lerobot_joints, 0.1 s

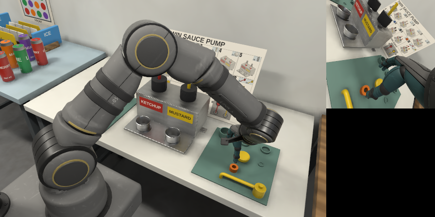R joints 30 37 -24 98 64 58 -117, 428 -261 74, 0 0 -100, 89 46 0, 69, tips 13 -1 105, 20 80 105, 5 80 106. Torso joints 534. Base. Camera -136 -322 616, 70 38 -60, 49 -87 2
{"j1.pos": 30.1, "j2.pos": 36.6, "j3.pos": -23.6, "j4.pos": 98.4, "j5.pos": 63.8, "j6.pos": 58.0, "j7.pos": -117.3, "grip.pos": 85, "thumb_x.pos": 12.7, "thumb_y.pos": -1.3, "thumb_z.pos": 104.6, "index_x.pos": 20.2, "index_y.pos": 80.0, "index_z.pos": 105.5, "middle_x.pos": 5.4, "middle_y.pos": 79.9, "middle_z.pos": 105.6, "t1.pos": 533.6, "forward.pos": 0.0, "left.pos": 0.0, "turn_left.pos": 0.0}

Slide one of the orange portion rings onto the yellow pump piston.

{"j1.pos": 34.1, "j2.pos": 43.2, "j3.pos": -22.3, "j4.pos": 90.9, "j5.pos": 60.6, "j6.pos": 65.0, "j7.pos": -124.2, "grip.pos": 85, "thumb_x.pos": 12.9, "thumb_y.pos": -1.1, "thumb_z.pos": 104.6, "index_x.pos": 20.2, "index_y.pos": 80.2, "index_z.pos": 105.4, "middle_x.pos": 5.3, "middle_y.pos": 79.8, "middle_z.pos": 105.6, "t1.pos": 533.6, "forward.pos": 0.0, "left.pos": 0.0, "turn_left.pos": 0.0}
